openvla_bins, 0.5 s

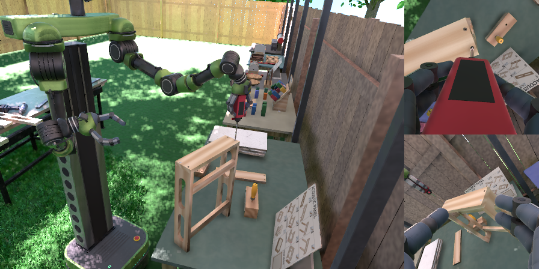R -312 -11 1007, 96 25 7, -20 88 -42, 54, tips 0 -36 145, 12 35 146, -12 35 146. L 166 -104 1229, -6 89 45, 92 -12 36, 35, tips 0 25 143, 12 -27 146, -12 -26 146. Base. Camera 1867, 6 -89 -46

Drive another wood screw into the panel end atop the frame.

128 128 128 128 128 128 111 128 128 128 128 128 128 128 128 128 128 129 129 128 128 128 40 128 128 128 128 128 128 128 128 128 128 128 128
